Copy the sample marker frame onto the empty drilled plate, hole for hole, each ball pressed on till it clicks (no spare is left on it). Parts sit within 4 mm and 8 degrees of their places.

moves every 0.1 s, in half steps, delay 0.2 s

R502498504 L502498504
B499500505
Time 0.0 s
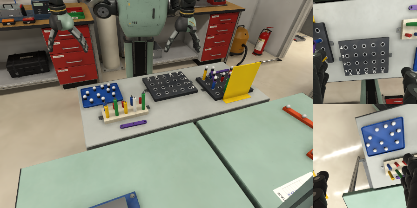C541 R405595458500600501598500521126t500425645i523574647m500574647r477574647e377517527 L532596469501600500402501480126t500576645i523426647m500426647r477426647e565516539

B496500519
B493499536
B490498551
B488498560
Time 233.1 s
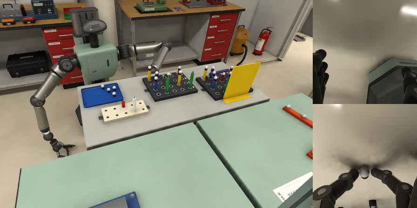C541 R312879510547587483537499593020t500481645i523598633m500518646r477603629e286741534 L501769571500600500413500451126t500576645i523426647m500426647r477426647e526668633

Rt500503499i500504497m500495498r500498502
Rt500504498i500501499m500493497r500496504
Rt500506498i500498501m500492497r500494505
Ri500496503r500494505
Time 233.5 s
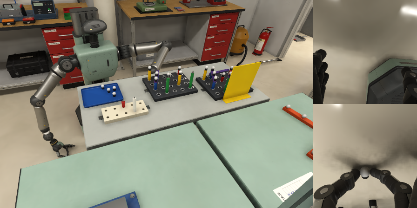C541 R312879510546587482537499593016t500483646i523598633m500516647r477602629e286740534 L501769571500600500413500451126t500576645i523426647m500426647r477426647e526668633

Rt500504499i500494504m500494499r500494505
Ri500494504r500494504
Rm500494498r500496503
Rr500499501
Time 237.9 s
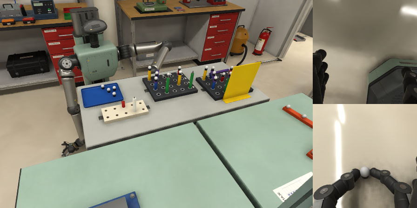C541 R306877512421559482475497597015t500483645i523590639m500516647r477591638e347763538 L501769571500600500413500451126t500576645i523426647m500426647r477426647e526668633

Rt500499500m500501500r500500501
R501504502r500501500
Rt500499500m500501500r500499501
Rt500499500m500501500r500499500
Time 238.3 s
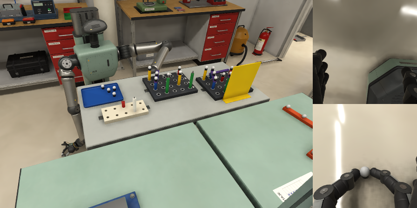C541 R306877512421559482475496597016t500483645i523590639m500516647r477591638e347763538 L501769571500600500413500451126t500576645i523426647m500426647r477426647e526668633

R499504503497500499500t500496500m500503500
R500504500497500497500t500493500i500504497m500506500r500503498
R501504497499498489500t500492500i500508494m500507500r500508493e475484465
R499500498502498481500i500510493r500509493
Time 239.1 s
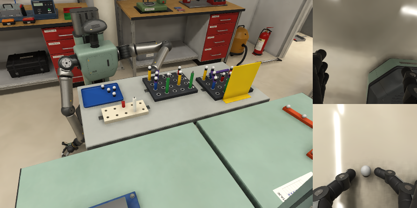C541 R306877512430570484474496596033t500474645i523599632m500525647r477597634e334754523 L501769571500600500413500451126t500576645i523426647m500426647r477426647e526668633

R495492498510500465500r500502498
R495492498510500465500i500504497r500504496
R494492496513498465500r500503497e417448483
R493494494513498465500i500503497r500502498e422454494
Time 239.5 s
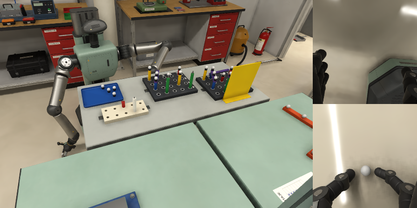C541 R305876512447584489472495596034t500473645i523600632m500525647r477600632e320744515 L501769571500600500413500451126t500576645i523426647m500426647r477426647e526668633

R493494494510498465500i500501499
R493494494510498465500
R492496497511498466500
R492496497511498466500
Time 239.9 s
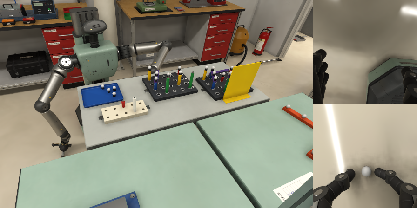C541 R304875511470595496470494595034t500473645i523603629m500525646r477602629e304734513 L501769571500600500413500451126t500576645i523426647m500426647r477426647e526668633

R490496498512498468500e455486521
R492496497506498480500
hold
hold
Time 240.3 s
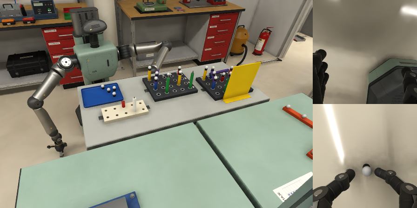C541 R304875511494600504468494594034t500473645i523603629m500525646r477603629e294728516 L501769571500600500413500451126t500576645i523426647m500426647r477426647e526668633

hold
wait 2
R498502505t500504499m500498500
R498506510t500506499m500496500
hold
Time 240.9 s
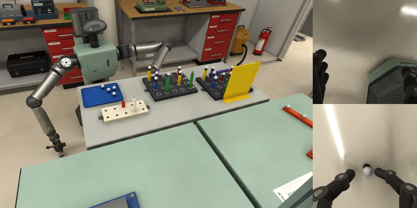C541 R303875511497600505467495594033t500474645i523603629m500525646r477603629e292728517 L501769571500600500413500451126t500576645i523426647m500426647r477426647e526668633

R501502502499500498500t500505500m500496500
Rt500504500m500496500
Rt500504500m500496500
Rt500504500m500496500
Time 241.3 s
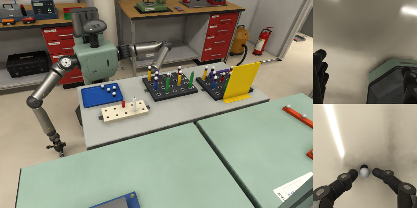C541 R303876512498600505467495594023t500480645i523603629m500520646r477603629e292729517 L501769571500600500413500451126t500576645i523426647m500426647r477426647e526668633

Rt500504500m500496500
Rt500504500m500496500
Rt500501500m500499500
Rt500503499i500497503m500494498r500497503
Rt500504498i500494505m500492497r500494505
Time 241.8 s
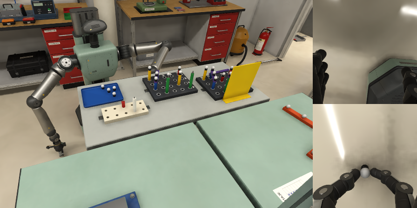C541 R303876512498600505467495594016t500483645i523603629m500517647r477603629e292729517 L501769571500600500413500451126t500576645i523426647m500426647r477426647e526668633

Rt500506498i500494505m500491497r500494505
Ri500494505r500494505
Ri500494505r500494505
Ri500494505r500493505
R500500500i500494504r500493505
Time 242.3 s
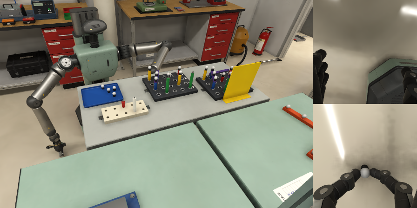C541 R303876512498600505467495594014t500484645i523597634m500516646r477597634e292729517 L501769571500600500413500451126t500576645i523426647m500426647r477426647e526668633

Ri500497502
R500502500r500495503
Ri500498501r500497502
R500500500
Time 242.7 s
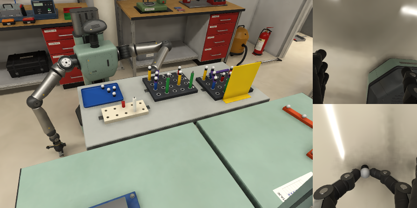C541 R303876512498600505467495594014t500484645i523590639m500516646r477590639e292729517 L501769571500600500413500451126t500576645i523426647m500426647r477426647e526668633

R500488500i500497502r500498501
R502474499i500497502r500499500
R504452498
R504434498r500498501
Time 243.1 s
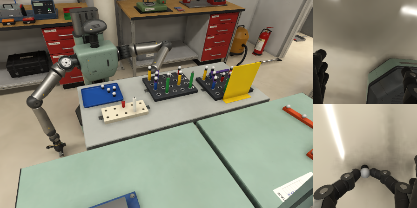C541 R303875512498600505467495594014t500484645i523588640m500516646r477587641e292729517 L501769571500600500413500451126t500576645i523426647m500426647r477426647e526668633

R507416497r500497502
R515404493503500501500
R521398493
R525398493
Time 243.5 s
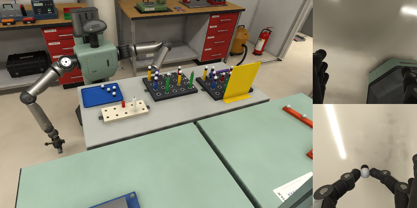C541 R304862512498600504467495594014t500484645i523586641m500516646r477584642e284717517 L501769571500600500413500451126t500576645i523426647m500426647r477426647e526668633

R529402491r500501499
R534400488
R540404486502498499500
R544406486r500499500
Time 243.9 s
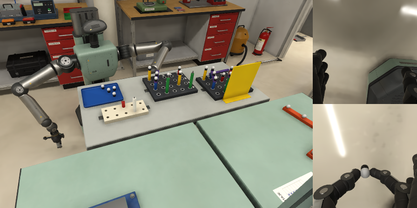C541 R310840510498600505467494594014t500484645i523586642m500516646r477583643e275703520 L501769571500600500413500451126t500576645i523426647m500426647r477426647e526668633

R546408485
R548412484
R553412482
R558412482
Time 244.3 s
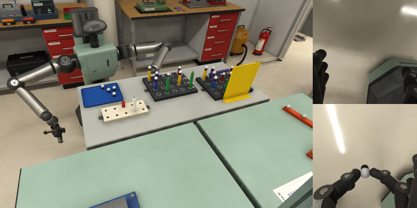C541 R319819507498600506466494594014t500484645i523586642m500516646r477582643e270695524 L501769571500600500413500451126t500576645i523426647m500426647r477426647e526668633

R560416483503500501500
R562418482e530490464
R563420480e534484460
R563424480e539488460
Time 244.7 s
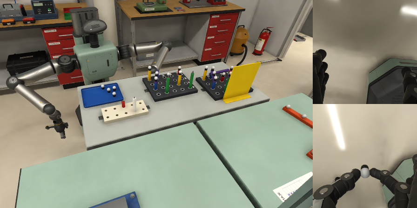C541 R332798502498600506466493594014t500484645i523586642m500516646r477582643e274692519 L501769571500600500413500451126t500576645i523426647m500426647r477426647e526668633

R562428482502498499500
R557438485
R547450487e538478467
R533464491e529476473
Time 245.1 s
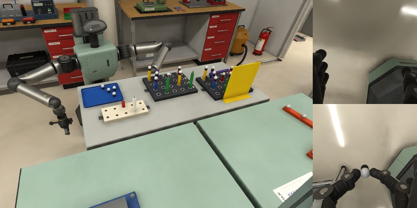C541 R344784498497600506466493594014t500484645i523586642m500516646r477582643e280690513 L501769571500600500413500451126t500576645i523426647m500426647r477426647e526668633

R515482495e515486484
hold
R500498500
hold
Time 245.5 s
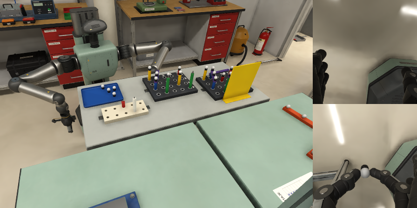C541 R351776496497600506466493594014t500484645i523586642m500516646r477582643e286686508 L501770571500600500413500451126t500576645i523426647m500426647r477426647e526668633

hold
R500496500 L500496500
R500490500e504490498 L500490500e499490498
R501482502e504482498 L500482500e501482497
R501476502e504476498 L499476503e501476497
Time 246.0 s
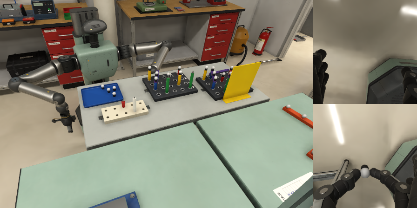C541 R351775496497600507465493594014t500484645i523586642m500516646r477582643e286686508 L501769571500600500413500451126t500576645i523426647m500426647r477426647e526668633

R498470501e504470498 L499470503e501472497
R498466501e502466499 L498466501e499466498
R500458500e502464499 L500458500e499462498
R501452502e502460499 L501452502e500458500
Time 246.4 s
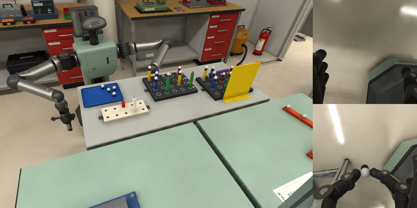C541 R351770496497600507465493594014t500484645i523586642m500516646r477582643e286681508 L501763571500600500413500451126t500576645i523426647m500426647r477426647e526663634

R499446503e502454499 L501446502e500454500
R498448501e502454499 L498450501e499454498
R500456500e504458498 L498456501e498458496
R500464500e504464498 L501464502e500464496
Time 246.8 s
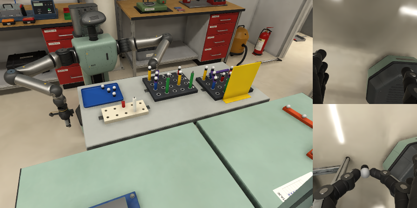C541 R351759496497600507465493594014t500484645i523586642m500516646r477582643e285672508 L501753571500600500413500451126t500576645i523426647m500426647r477426647e526654634

R501460502e504462498 L501460502e501460497
R499454503e502456499 L500454500e499456498
R498460501e504460498 L498458501e499460498
R500464500e504466498 L499466503e501466497
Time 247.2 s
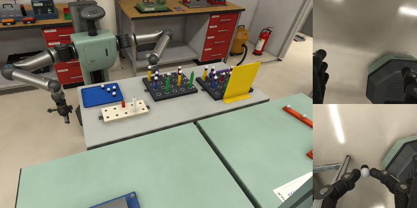C541 R351750496497600507465493594014t500484645i523586642m500516646r477582643e285663508 L501744571500600500413500451126t500576645i523426647m500426647r477426647e526645634

R500460500e504460498 L500460500e501460497
R500456500e504458498 L500456500e501458497
R499454503e504458498 L499454503e499456498
R499456503e504458498 L499456503e499458498
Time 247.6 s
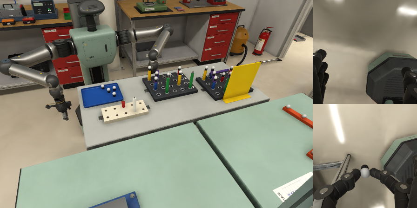C541 R351740496497600507465493594014t500484645i523586642m500516646r477582643e285652508 L501734571500600500413500451126t500576645i523426647m500426647r477426647e526634634

R498458501e504460498 L498458501e500460496
R500456500e504458498 L500458500e500458496
R500456500e504456498 L501456502e501456497
R499456503e504456498 L499456503e499456498
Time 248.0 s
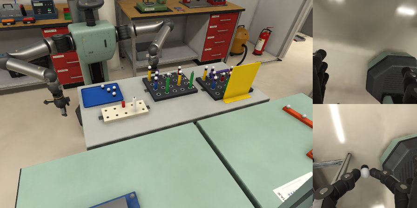C541 R351732496497600507465493594014t500484645i523586642m500516646r477582643e285645508 L501726571500600500413500451126t500576645i523426647m500426647r477426647e526627634

R499460503e504460498 L499460503e500460496
R501458502e504460498 L500458500e500460496
R500454500e504458498 L500454500e499456498
R500458500e504462498 L499460503e499460498
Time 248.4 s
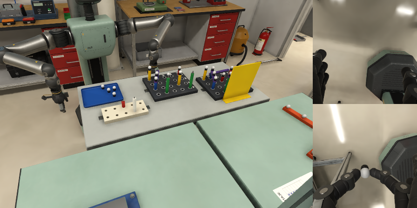C541 R351723496497600507465493594014t500484645i523586642m500516646r477582643e285636508 L501717571500600500413500451126t500576645i523426647m500426647r477426647e526617634

R499462503e504464498 L499462503e501464497
R499458503e504458498 L500458500e500460496
R498458501e504458498 L500458500e500458496
R500458500e504458498 L499458503e500456496
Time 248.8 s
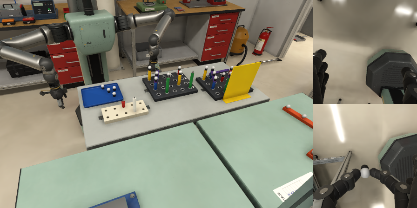C541 R351714496497600507465493594014t500484645i523586642m500516646r477582643e285627508 L501708571500600500413500451126t500576645i523426647m500426647r477426647e526609634

R501454502e504456498 L499454503e499456498
R499456503e504458498 L500456500e499458498
R498460501e502464499 L500460500e501462497
R498458501e504460498 L499458503e501460497
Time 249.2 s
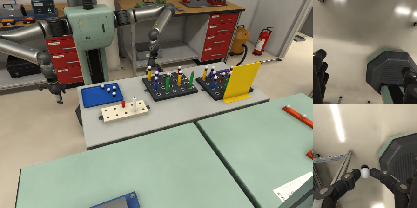C541 R351705496497600507465493594014t500484645i523586642m500516646r477582643e285617508 L501698571500600500413500451126t500576645i523426647m500426647r477426647e526599634

R499456503e504456498 L499456503e501456497
R501454502e504454498 L499454503e500454496
R501454502e504456498 L499454503e500454496
R500452500e504454498 L500452500e498454496
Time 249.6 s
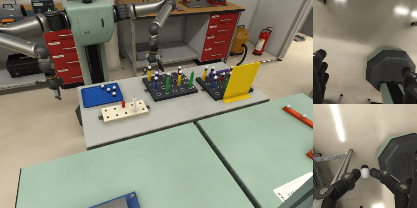C541 R351696496497600507465493594014t500484645i523586642m500516646r477582643e285608508 L501689571500600500413500451126t500576645i523426647m500426647r477426647e526590634

R498460501e504462498 L500460500e500462496
R499458503e504462498 L498460501e501460497
R499458503e504458498 L499458503e501458497
R498460501e504456498 L499458503e500456496
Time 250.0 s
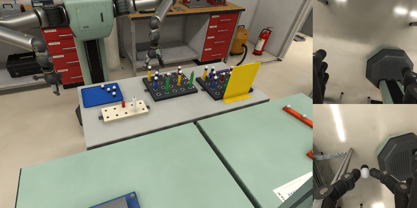C541 R351686496497600507465493594014t500484645i523586642m500516646r477582643e285599508 L501680571500600500413500451126t500576645i523426647m500426647r477426647e526580634

R498464501e505458496 L499464503e501458493
R501470502e505466496 L500472500e499466494
R501478502e503478497 L500478500e500478496
R499486503e505488497 L499484503e499486498
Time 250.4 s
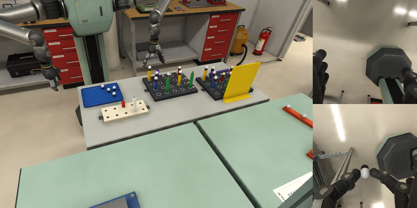C541 R351678496497600507465493594014t500484645i523586642m500516646r477582643e285590508 L501672571500600500413500451126t500576645i523426647m500426647r477426647e526571634

R499490503 L499490503
hold
R498496501
hold
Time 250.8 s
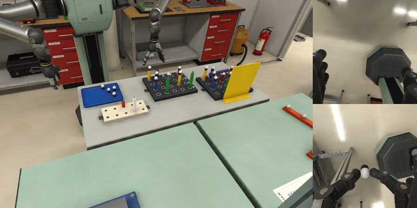C541 R351676496497600507465493594014t500484645i523586642m500516646r477582643e286586508 L501669571500600500413500451126t500576645i523426647m500426647r477426647e526568634

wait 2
R499494503e504496498 L501496502e500498496
R499486503e504488498 L501488502e500490496
R499476503e504478498 L498476501e500478496
R499468503e504468498 L498466501e500466496
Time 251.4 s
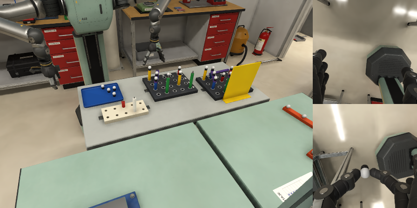C541 R351675496497600507465493594014t500484645i523586642m500516646r477582643e285586508 L501669571500600500413500451126t500576645i523426647m500426647r477426647e526568634

R499458503e503458497 L499456503e500458496
R500448500e504454498 L499448503e499452498
R500440500e504452498 L499442503e498452501
R501448502e504456498 L498448501e499456498
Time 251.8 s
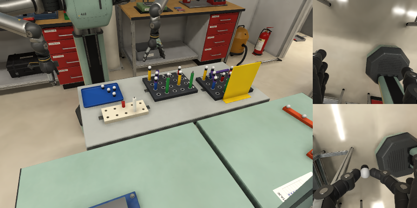C541 R351667496497600507465493594014t500484645i523586642m500516646r477582643e285579508 L501661571500600500413500451126t500576645i523426647m500426647r477426647e526561634

R499458503e504460498 L498458501e500460496
R498460501e504460498 L501460502e500460496
R500456500e504458498 L501456502e500456496
R499454503e504456498 L499454503e499454498
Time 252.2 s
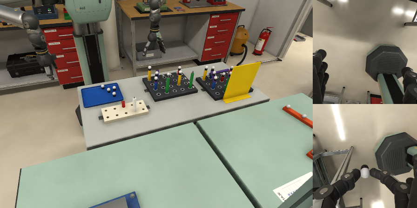C541 R351657496497600507465493594014t500484645i523586642m500516646r477582643e285569508 L501650571500600500413500451126t500576645i523426647m500426647r477426647e526551634

R499458503e504460498 L499458503e500458496
R499456503e504458498 L499456503e500458496
R499456503e505456496 L499456503e500456496
R501452502e503454497 L499454503e500454496
